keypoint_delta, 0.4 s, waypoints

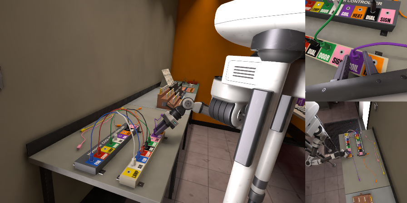R 54 394 801, -68 72 -13, -19 -1 98, 32. Base. Camera 449, 2 27 96, 100 -8 0

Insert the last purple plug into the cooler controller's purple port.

R545448520504502501503502501 B500500500
